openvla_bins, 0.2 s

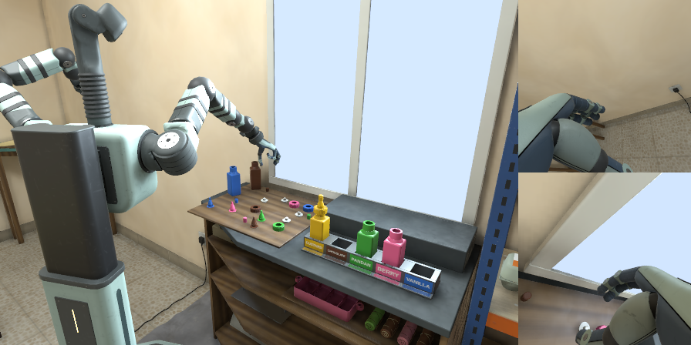R 40 -42 1459, 3 95 31, 97 -10 22, 48, tips 12 9 104, 20 69 105, 5 69 106, -9 33 55. L -661 -241 1390, 2 95 32, -9 32 -94, 81, tips 13 10 103, 18 -89 104, 3 -89 105, -11 -90 102. Base. Camera 593, -2 -95 -32

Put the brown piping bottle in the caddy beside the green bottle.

109 119 160 128 116 125 153 128 128 128 128 128 128 128 128 128 128 128 128 128 128 128 128 128 128 255 128 128 128 128 128 128 128 128 128 128 128 128 128 128 128
